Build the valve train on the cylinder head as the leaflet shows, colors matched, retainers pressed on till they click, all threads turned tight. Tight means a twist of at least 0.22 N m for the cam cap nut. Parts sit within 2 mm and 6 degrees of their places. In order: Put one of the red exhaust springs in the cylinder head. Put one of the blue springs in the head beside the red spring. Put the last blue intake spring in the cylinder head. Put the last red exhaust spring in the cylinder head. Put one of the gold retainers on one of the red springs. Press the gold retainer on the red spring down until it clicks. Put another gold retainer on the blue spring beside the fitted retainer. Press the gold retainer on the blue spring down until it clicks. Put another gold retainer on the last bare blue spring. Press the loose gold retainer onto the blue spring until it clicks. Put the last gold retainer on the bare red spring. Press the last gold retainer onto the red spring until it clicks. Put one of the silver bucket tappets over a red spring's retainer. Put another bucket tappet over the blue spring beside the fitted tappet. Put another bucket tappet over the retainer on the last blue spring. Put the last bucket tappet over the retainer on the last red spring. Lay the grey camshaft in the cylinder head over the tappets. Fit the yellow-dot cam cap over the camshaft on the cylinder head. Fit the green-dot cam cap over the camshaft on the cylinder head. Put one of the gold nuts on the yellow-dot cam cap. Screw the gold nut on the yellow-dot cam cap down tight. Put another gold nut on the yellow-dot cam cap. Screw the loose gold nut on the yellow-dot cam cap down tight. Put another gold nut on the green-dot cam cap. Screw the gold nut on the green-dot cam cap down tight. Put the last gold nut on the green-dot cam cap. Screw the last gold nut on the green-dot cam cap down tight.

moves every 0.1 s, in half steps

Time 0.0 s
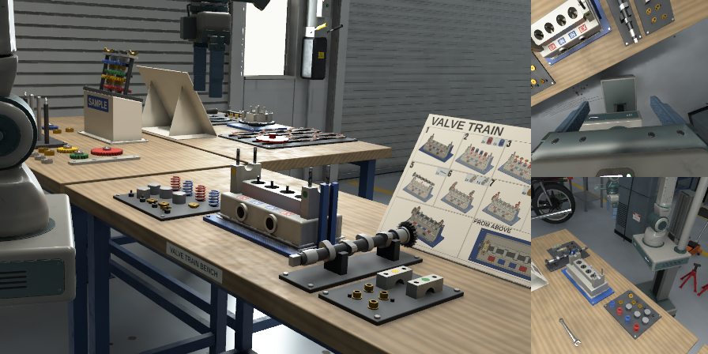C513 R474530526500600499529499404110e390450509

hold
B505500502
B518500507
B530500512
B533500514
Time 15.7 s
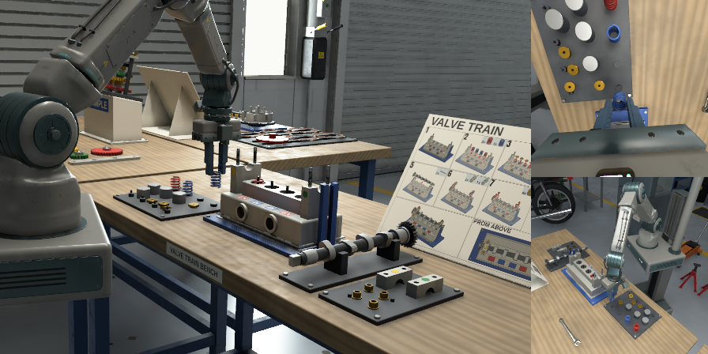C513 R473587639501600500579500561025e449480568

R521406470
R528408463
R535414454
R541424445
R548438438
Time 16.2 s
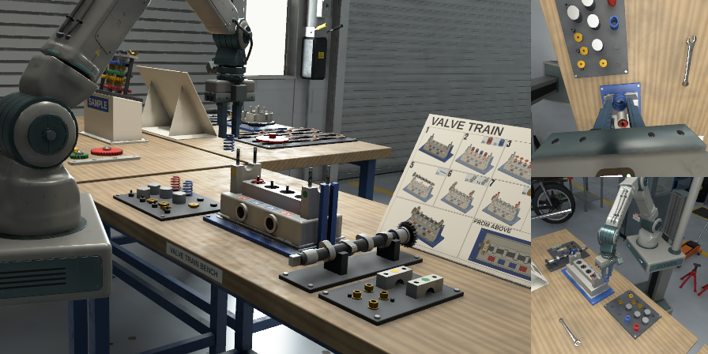C513 R482563628501600500579500561025e446469555

R555456431
R558478424
R561498420
R560518423
R556538428
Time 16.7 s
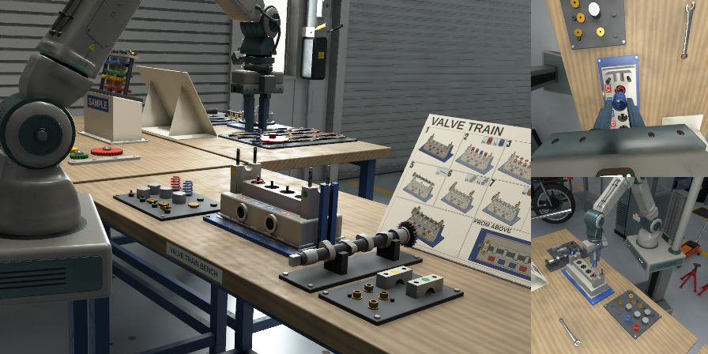C513 R498558607500600499579500561025e447465543

R548548441
R535552458
R520548475
R510538489
R502522496
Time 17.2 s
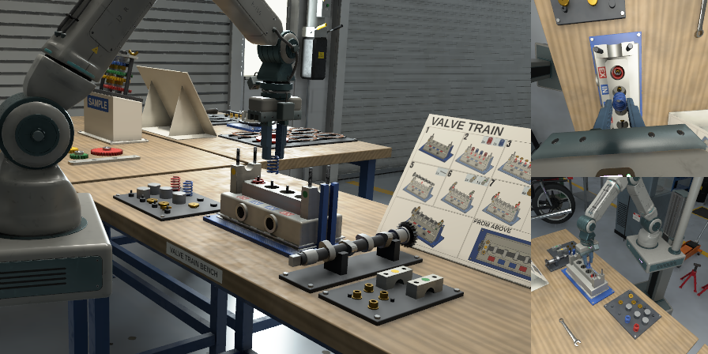C513 R506571597500600499579500561025e453468541

R500510500
hold
hold
hold
R499500498
R499506498
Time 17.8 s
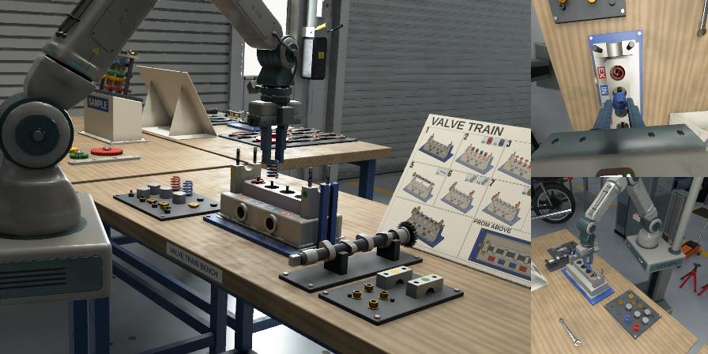C513 R506573597500600499579500561025e454468541

R500520500
R500534500
R500538500
R499534498
R500528500
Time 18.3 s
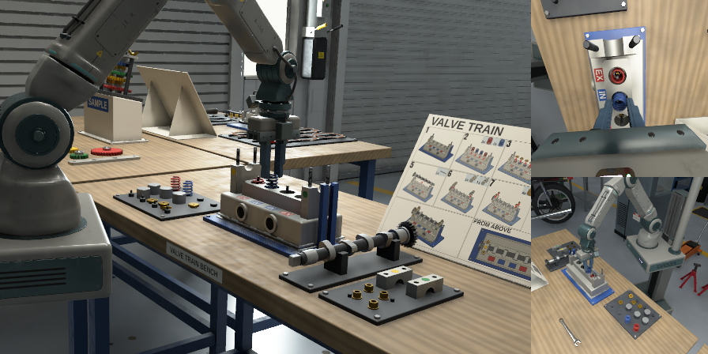C513 R505581597500600499579500561025e457471543

R500524500
R502518499
R502512499
hold
hold
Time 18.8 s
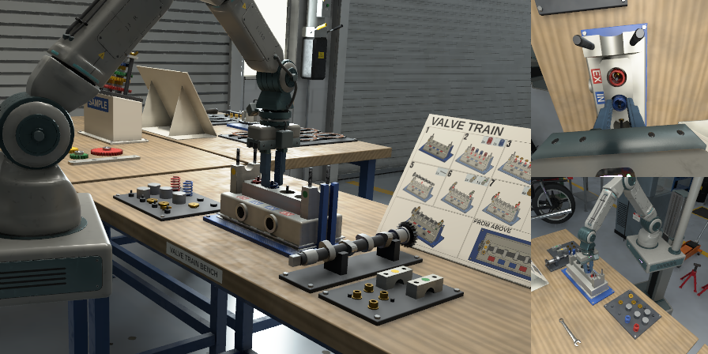C513 R506585597500600499579500561025e459473544

R498500501
hold
R500500500500498500513
hold
hold
hold
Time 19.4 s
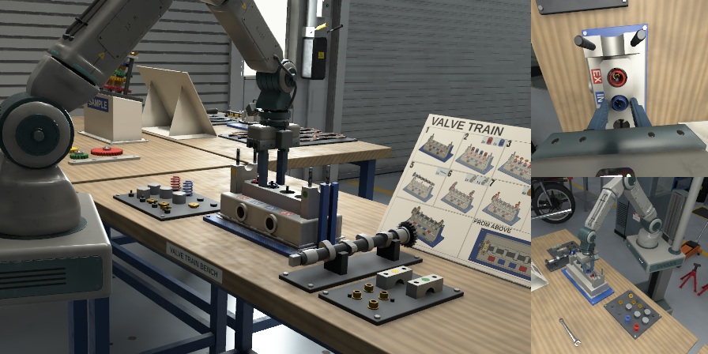C513 R505585597500600499578500562038e459473544

R500496500
R500480500
R498460501
R491444508
R483436518
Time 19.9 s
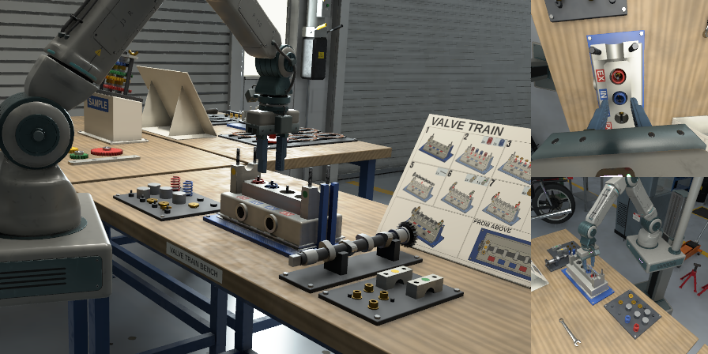C513 R504575598500600499579500562038e455470543

R470438538
R458446556501500502506
R444462572
R438478581
R434496586
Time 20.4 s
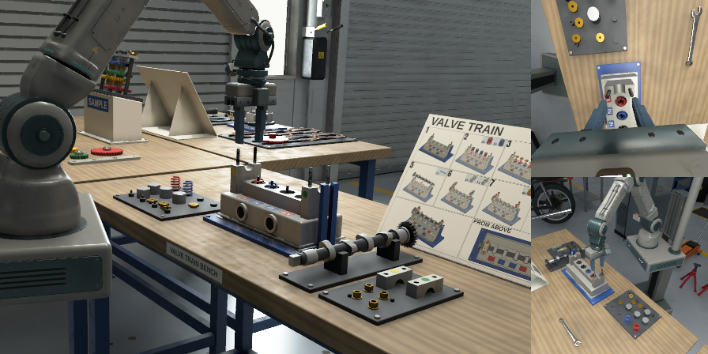C513 R493565614500600500579500562044e449468547

R432510587
R433518584
R433522584500500500500
R437530583
R437534583
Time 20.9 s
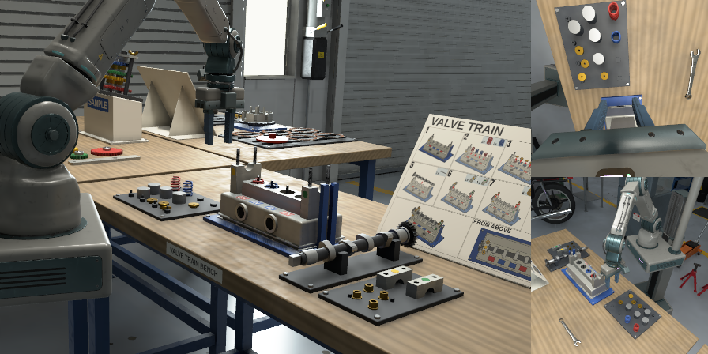C513 R474570637500600499579500562044e446474562

R438538581
R438542578
R442550576
R446554571
R458556553
